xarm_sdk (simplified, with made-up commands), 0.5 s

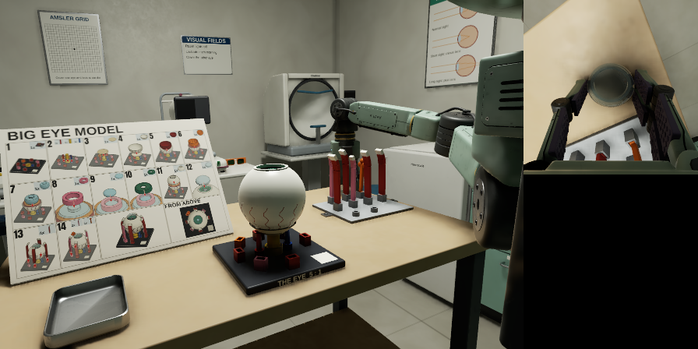R 869 -106 25, 0 0 -100, -35 -94 0, 57. Base. Camera -59 412 282, 95 -25 -20, -26 -96 -4
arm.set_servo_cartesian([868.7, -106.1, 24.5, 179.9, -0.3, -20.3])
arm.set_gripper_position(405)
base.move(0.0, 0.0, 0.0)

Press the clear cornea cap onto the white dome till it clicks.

arm.set_servo_cartesian([866.8, -99.1, 50.9, 180.0, -0.3, -20.3])
arm.set_gripper_position(343)
base.move(0.0, 0.1, 0.0)
